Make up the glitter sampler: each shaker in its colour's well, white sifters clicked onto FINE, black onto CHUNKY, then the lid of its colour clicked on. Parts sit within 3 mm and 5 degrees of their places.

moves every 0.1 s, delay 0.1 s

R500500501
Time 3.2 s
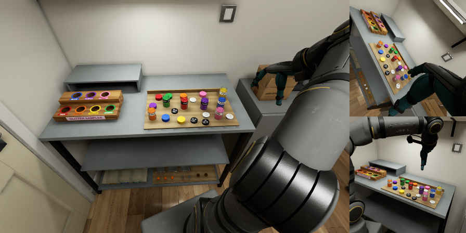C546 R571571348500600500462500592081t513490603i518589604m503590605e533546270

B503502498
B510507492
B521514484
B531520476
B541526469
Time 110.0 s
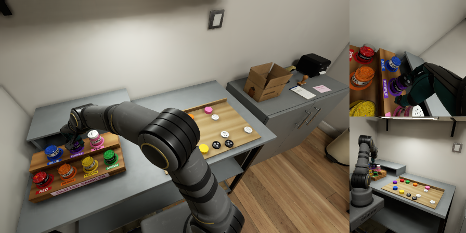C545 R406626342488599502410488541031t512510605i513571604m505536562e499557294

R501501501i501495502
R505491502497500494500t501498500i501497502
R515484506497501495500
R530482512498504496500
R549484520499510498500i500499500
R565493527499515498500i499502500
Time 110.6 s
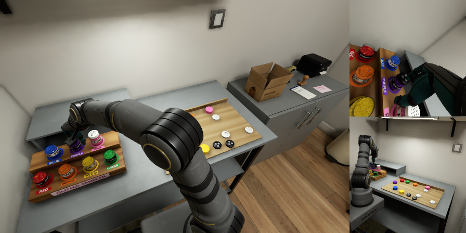C545 R412624343492600500410493544032t513508605i514568606m505536562e504557292

R574500531499519498500i499502499
R579505533500521498500
R581509533500521499500
R581511533500521499500i500501500
R582513533500521499500
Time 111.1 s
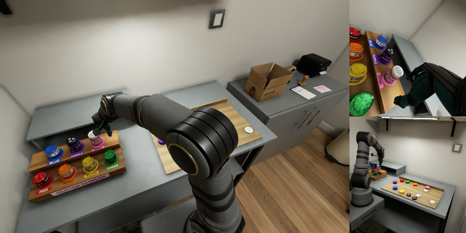C545 R438624355494600501423495564033t513508605i513570605m505536562e515552286

R581514533499522498500
R581515533499522498500
R581515533499522498500
R581515533499521499500
R581515533500521499500
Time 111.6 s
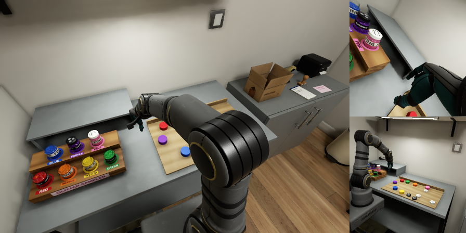C545 R468630367496600502443496582033t513508605i513571605m505536562e521551283

R581514533500521499500
R581515533500522498500
R581514533499522498500
R581514533499522498500
R580514534499522499500
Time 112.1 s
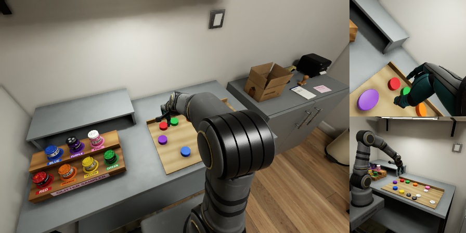C545 R498635379497600502468497595033t513508605i513571605m505536562e523551287

R581513534499521499500
R581514533499521499500
R581513533499521499500
R581513533500522499500
R579513532500521499500
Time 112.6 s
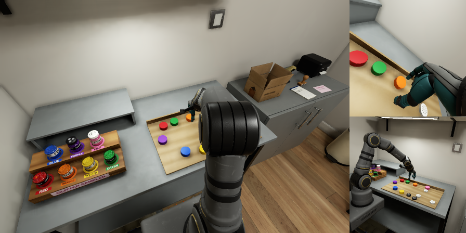C545 R528640391499600500494499600033t513508605i513571605m505536562e524555299

R574514530500520499500
R566515527499518499500e505521536
R553518522500515499500e504520532
R538518516500511499500
R523513509
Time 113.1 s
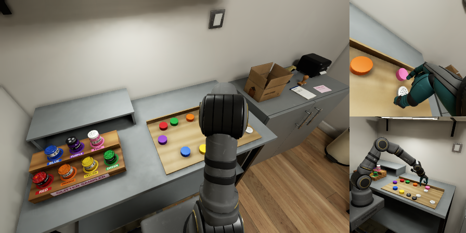C545 R553645401499600500518500598033t513508605i513571605m505536562e526562311

hold
hold
R501501501
hold
hold
R500511500
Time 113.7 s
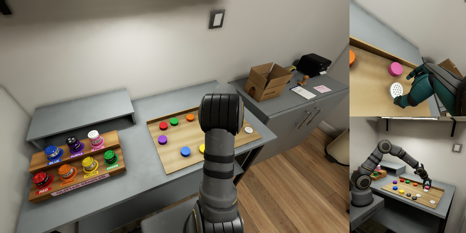C545 R557648403500600500522500598033t513508605i513571605m505536562e527564313

R500520499
R500524499
R500521500
R500513500
Rt500502500i500498500
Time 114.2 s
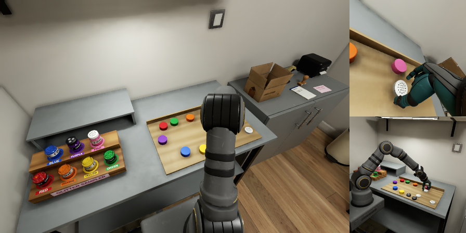C545 R557654403500600500522500598033t513508605i513571605m505536562e529566316

Rt500508500i500492500
R500500500t500512500i500488500
Rt500511500i500488500
Rt500511500i500488500
Rt500501499i501496499
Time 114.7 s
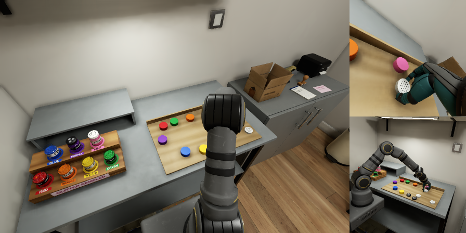C545 R557655403500600500522500598021t513516605i512563606m505536562e529566316

R499498500t500507498i501491498m500500498
R493490498t501512497i502486496m500500497
R484480494500498500500t501514497
R466474487500494500500t501516497i502486497m500500497
R448472481500489500500m500500497
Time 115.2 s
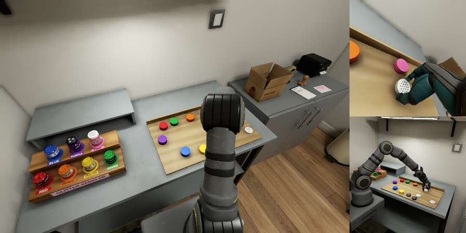C545 R555652402500600500521500598021t513515605i513561605m505536560e527563313

R433474475500485500500
R424476472500482500500m500500497
R420478470499481500500
R418480469499481500500
R417481469499481501500m500500498
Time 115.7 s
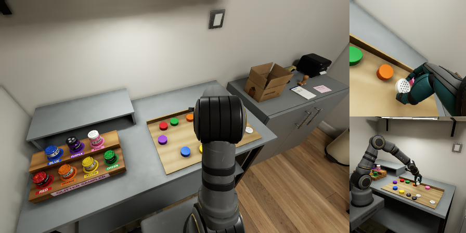C545 R530643393501600501502499600020t513516605i513561605m505536555e521555299

R417482468499481501500
R417482468499481501500
R417482468500481500500m500501499
R417482469500481500500
R417482469500481500500
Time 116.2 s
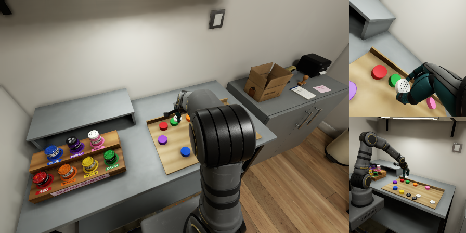C545 R499636381500600500478500598021t513516605i513561605m505537554e519552288

R417482469500481500500
R417483469499481501500
R416483468499481501500
R416484468499481501500
R416484468500481500500
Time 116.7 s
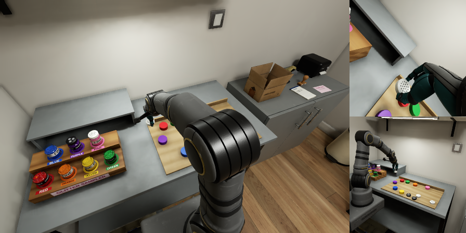C545 R468630370500600500455500589021t513516605i513561605m505537553e516552285

R417484468500481500500
R417484468500481500500
R416485469500481501500
R416486469500481501500e465512506
R416487468500481501500
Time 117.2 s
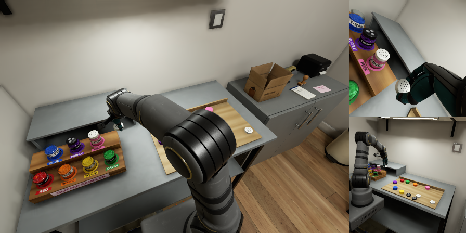C545 R437624358501600500435500576021t513516605i513561605m505537553e507554287

R416488468500481501500
R416489468500481501500t502515497
R417492469500481501500
R418495469500481501500
R423501471500482501500
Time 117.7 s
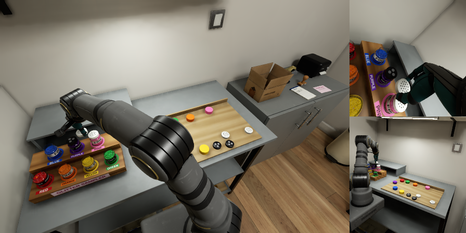C545 R405618346501600500418500557021t513516605i513561605m505537553e491561291

R432506474500484501500
R447513480500487501500
R463517486500491501500
R479515492500494501500
R490510496
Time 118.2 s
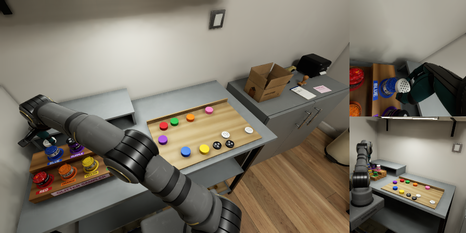C545 R383622337501600500409500541021t513516605i513561606m505537553e478575295

hold
hold
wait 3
R501500501
R501502501
R501505501
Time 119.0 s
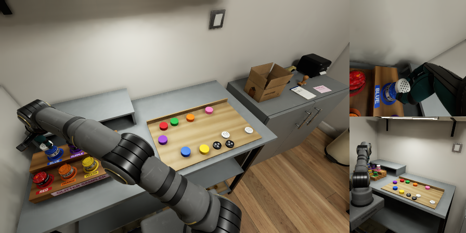C545 R381624336500600500408500540021t513516605i513561606m505537553e478576295

R501506501
R501507500
R501506500
R501505500
hold
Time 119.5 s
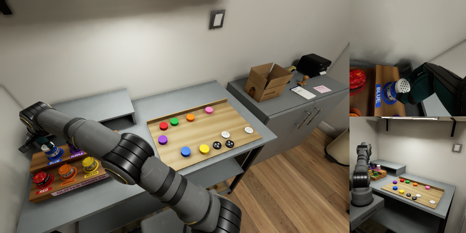C545 R381626337500600500408500540021t513516605i513561606m505537553e478576295

hold
hold
Rt501514497i501487497m500500499
Rt500506499i500494499
Rt500499500i500501500m500500501
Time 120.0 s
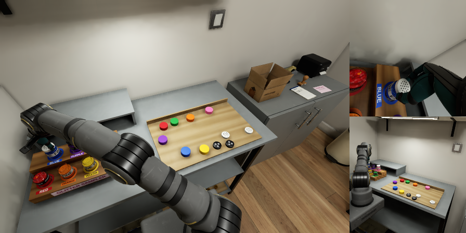C545 R381627336500600500408500540021t513516605i513561605m505537553e478576295

Rt500499500m500500501
Rt500498500i500502500
Rt500498500i500502500
Rt500496500i500504500
Ri500504500m500499504
Rt499498500m500499506
Rm500499506
Rm500500505
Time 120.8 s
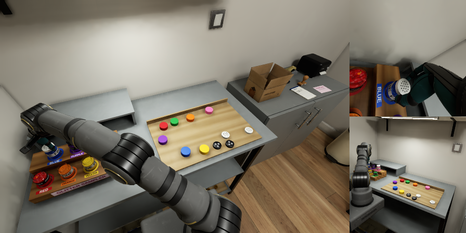C545 R382627336500600500408500540029t513510605i513567606m505536559e478576295

R501494501t500499500i500502500
R501487501
R503483500m500500501
R506485498
R513490495
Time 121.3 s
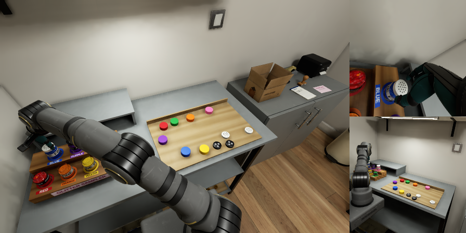C545 R382623336500600500408500540030t513510605i513569606m505536562e478575295

R520497491
R522501490
R518505492
R511511495
R506517498
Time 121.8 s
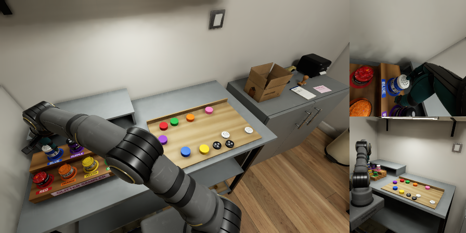C545 R388624334500600500408500540031t513510605i513569606m505536562e484568292

R503520499
R502523500
R502524501
Ri501499500
hold
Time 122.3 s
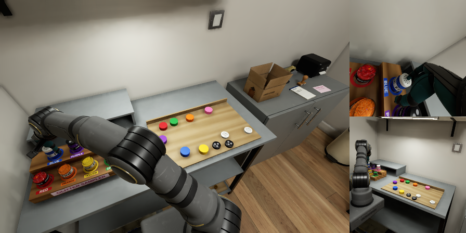C545 R387625334495600502408495540031t513510605i512570604m505536562e484567292

Ri501498501
Ri502498502
hold
R501521501
R501511501
R501497501t500499500i501499502
R510488502t500498500i501500502
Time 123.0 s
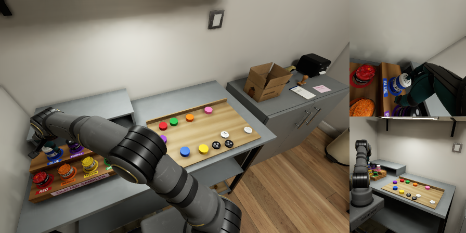C545 R387625334495600502408494540031t513510605i513570605m505536562e483567292

R522482503498501495500
R542482506499503497500t500499500
R561486509499504498500i500500499
R575496512499506499500i499501499
R584503513499507499500i499501499
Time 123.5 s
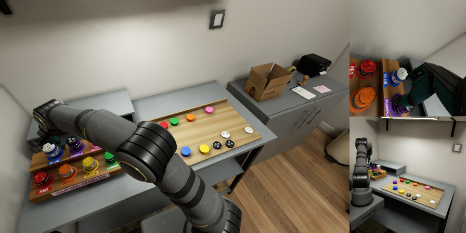C545 R400622336499600500410499543032t513508605i514569606m505536562e495560289

R587508513500507499500
R589510513500507499500
R589512513500507499500
R589513514499507500500
R589514514499507500500
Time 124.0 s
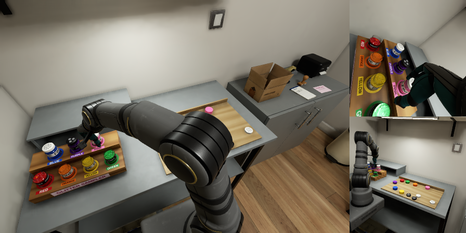C545 R431623340500600500413500550033t513508605i513570606m505536562e515549283

R588514514499507500500
R588514513500507499500
R588514513500508499500
R588514513500508499500e533501480
R587514513500508499500
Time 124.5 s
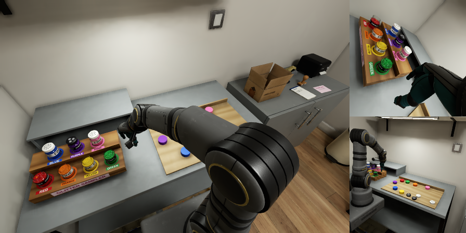C545 R464628345499600500418499558033t513508605i513570606m505536562e529548274

R587514513499507499500
R587515513499507500500
R587515514500507500500
R587515514500507500500
R587514514500507499500
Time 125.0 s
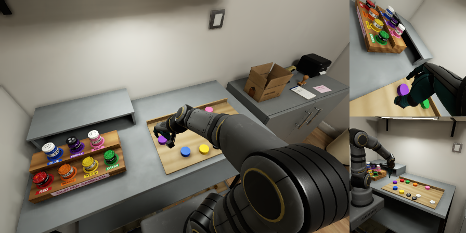C545 R496636350499600500425499566033t513508605i513570606m505536562e537551269

R587514514500507499500
R587514514500507499500
R587515514500508499500
R584514513500507499500
R579513512500507499500
